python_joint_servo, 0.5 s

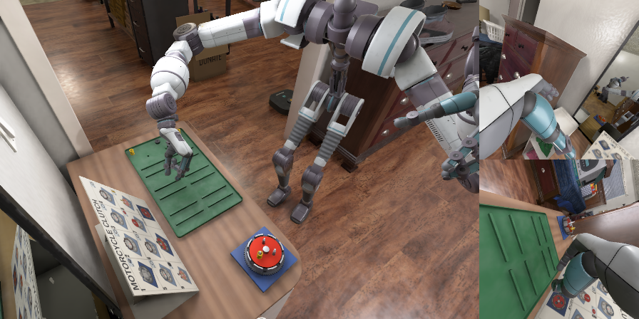R joints 83 57 -69 97 99 -40 -87, 776 -215 113, 58 10 -81, -16 99 1, 11, tips 21 36 153, 23 80 155, 9 54 92. L joints 47 56 24 138 52 -91 94, 598 408 557, 67 -50 -54, -64 -76 -9, 119, tips 21 13 152, 30 -130 154, 6 -130 154. Torso joints 449. Base. Camera 1135 363 899, -54 -41 -73, -64 76 5
right.servo_j([1.444, 0.990, -1.211, 1.698, 1.734, -0.705, -1.527])
right.gripper.move(0.011)
right.move_thumb(0.021, 0.036, 0.153)
right.move_index(0.023, 0.080, 0.155)
right.move_middle(0.009, 0.054, 0.092)
left.servo_j([0.819, 0.981, 0.423, 2.406, 0.905, -1.588, 1.633])
left.gripper.move(0.119)
left.move_thumb(0.021, 0.013, 0.152)
left.move_index(0.030, -0.130, 0.154)
left.move_middle(0.006, -0.130, 0.154)
torso.move(0.449)
base.move(0.000, 0.000, 0.000)

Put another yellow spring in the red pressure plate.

right.servo_j([1.368, 1.103, -1.112, 1.577, 1.991, -0.814, -1.875])
right.gripper.move(0.012)
right.move_middle(0.009, 0.055, 0.092)
left.servo_j([0.822, 0.984, 0.421, 2.406, 0.906, -1.589, 1.635])
